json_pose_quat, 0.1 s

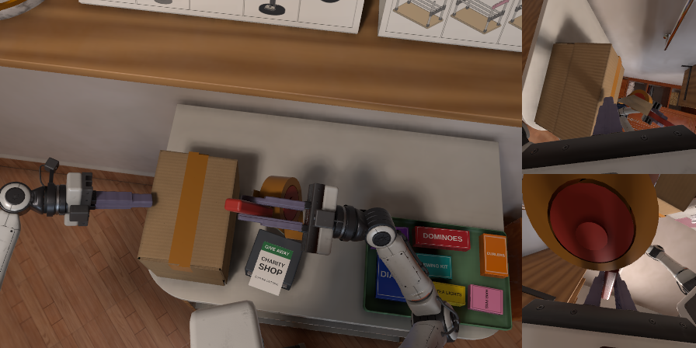R 406 -56 387, 27 95 17, -91 31 -27, 22. L 517 152 229, -5 -92 -38, 26 -38 89, 0. Base. Camera 124 -26 1239, 37 -8 -92, -19 -98 1
{"right": {"position": [0.406, -0.056, 0.387], "rotation": [0.670, -0.454, 0.456, 0.370], "gripper": 0.022}, "left": {"position": [0.517, 0.152, 0.229], "rotation": [0.547, 0.826, 0.096, -0.091], "gripper": 0.000}, "base": [0.000, 0.000, 0.000]}

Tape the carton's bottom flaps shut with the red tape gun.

{"right": {"position": [0.439, -0.111, 0.345], "rotation": [0.640, -0.466, 0.501, 0.350], "gripper": 0.012}, "left": {"position": [0.528, 0.177, 0.227], "rotation": [0.498, 0.831, 0.197, -0.148]}}
